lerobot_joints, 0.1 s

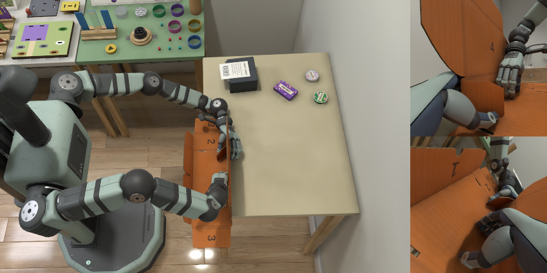R joints 111 -12 -16 68 -58 -16 -50, 556 -44 815, 9 0 -100, 7 100 1, 53, tips 14 8 104, 16 75 105, 3 73 105, -10 74 102. L joints 65 25 68 38 -46 -55 -32, 584 80 825, -23 -86 -47, -71 47 -52, 46, tips 15 -12 104, 18 -73 105, 3 -69 105, -10 -69 102. Torso joints 657. Base. Camera 576 -542 2155, -4 47 -88, 100 -1 -5
{"right_j1.pos": 110.9, "right_j2.pos": -11.6, "right_j3.pos": -15.9, "right_j4.pos": 68.1, "right_j5.pos": -57.6, "right_j6.pos": -15.6, "right_j7.pos": -49.5, "right_grip.pos": 66, "right_thumb_x.pos": 13.7, "right_thumb_y.pos": 8.3, "right_thumb_z.pos": 103.9, "right_index_x.pos": 15.8, "right_index_y.pos": 75.2, "right_index_z.pos": 105.2, "right_middle_x.pos": 3.4, "right_middle_y.pos": 72.8, "right_middle_z.pos": 105.1, "right_ring_x.pos": -10.2, "right_ring_y.pos": 73.5, "right_ring_z.pos": 102.2, "left_j1.pos": 65.4, "left_j2.pos": 25.5, "left_j3.pos": 68.2, "left_j4.pos": 37.6, "left_j5.pos": -46.2, "left_j6.pos": -55.5, "left_j7.pos": -31.8, "left_grip.pos": 57, "left_thumb_x.pos": 15.2, "left_thumb_y.pos": -12.3, "left_thumb_z.pos": 104.3, "left_index_x.pos": 18.2, "left_index_y.pos": -72.6, "left_index_z.pos": 105.2, "left_middle_x.pos": 3.5, "left_middle_y.pos": -68.6, "left_middle_z.pos": 105.0, "left_ring_x.pos": -10.3, "left_ring_y.pos": -68.8, "left_ring_z.pos": 101.8, "t1.pos": 656.9, "forward.pos": 0.0, "left.pos": 0.0, "turn_left.pos": 0.0}

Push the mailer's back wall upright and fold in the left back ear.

{"right_j1.pos": 110.4, "right_j2.pos": -11.2, "right_j3.pos": -15.8, "right_j4.pos": 67.0, "right_j5.pos": -57.5, "right_j6.pos": -17.0, "right_j7.pos": -49.0, "right_grip.pos": 67, "right_thumb_x.pos": 12.9, "right_thumb_y.pos": 6.6, "right_thumb_z.pos": 104.2, "right_index_x.pos": 17.3, "right_index_y.pos": 72.8, "right_index_z.pos": 105.7, "right_middle_x.pos": 3.4, "right_middle_y.pos": 72.7, "right_middle_z.pos": 105.2, "right_ring_x.pos": -10.2, "right_ring_y.pos": 73.4, "right_ring_z.pos": 102.2, "left_j1.pos": 64.0, "left_j2.pos": 24.4, "left_j3.pos": 69.3, "left_j4.pos": 36.0, "left_j5.pos": -45.2, "left_j6.pos": -57.0, "left_j7.pos": -31.9, "left_grip.pos": 55, "left_thumb_x.pos": 9.2, "left_thumb_y.pos": -9.2, "left_thumb_z.pos": 104.3, "left_index_x.pos": 18.1, "left_index_y.pos": -63.6, "left_index_z.pos": 105.1, "left_middle_x.pos": 3.4, "left_middle_y.pos": -67.9, "left_middle_z.pos": 105.0, "left_ring_x.pos": -10.4, "left_ring_y.pos": -69.2, "left_ring_z.pos": 101.8, "t1.pos": 654.2, "forward.pos": 0.1, "left.pos": -0.1, "turn_left.pos": 0.0}
